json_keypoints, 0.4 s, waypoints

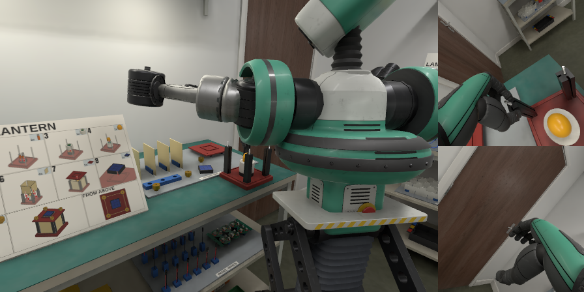R 567 -381 332, 64 -1 -77, 77 0 64, 71, tips 15 4 125, 21 90 125, 4 90 125, -12 90 122, -27 91 109. L 442 112 120, -2 -2 -100, -55 83 0, 7, tips 17 -30 124, 16 -59 125, 6 -45 62, -11 -43 56, -22 -42 51. Base. Camera -499 393 416, 94 -17 -30, -16 -99 4
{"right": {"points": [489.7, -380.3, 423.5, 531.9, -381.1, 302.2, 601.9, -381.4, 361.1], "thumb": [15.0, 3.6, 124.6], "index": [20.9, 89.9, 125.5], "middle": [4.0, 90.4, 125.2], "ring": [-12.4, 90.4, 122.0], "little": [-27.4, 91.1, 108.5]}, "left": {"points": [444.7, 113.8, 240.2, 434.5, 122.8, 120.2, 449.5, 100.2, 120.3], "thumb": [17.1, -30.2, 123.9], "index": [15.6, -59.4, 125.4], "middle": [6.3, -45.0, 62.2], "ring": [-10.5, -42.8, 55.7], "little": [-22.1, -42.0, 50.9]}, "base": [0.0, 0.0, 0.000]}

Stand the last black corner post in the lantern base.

{"right": {"points": [490.0, -380.4, 423.4, 532.1, -381.1, 302.1, 602.2, -381.4, 360.9], "thumb": [15.5, 4.6, 124.3], "index": [20.9, 90.1, 125.5], "middle": [4.0, 90.5, 125.2], "ring": [-12.4, 89.7, 122.0], "little": [-27.7, 92.8, 108.3]}, "left": {"points": [445.2, 113.5, 240.5, 433.5, 124.8, 120.5, 451.7, 97.5, 120.6], "thumb": [17.6, -25.5, 124.1], "index": [16.1, -65.7, 125.6], "middle": [6.3, -45.0, 63.2], "ring": [-10.8, -43.1, 55.4], "little": [-21.7, -42.0, 50.9]}, "base": [0.1, 0.0, 0.000]}
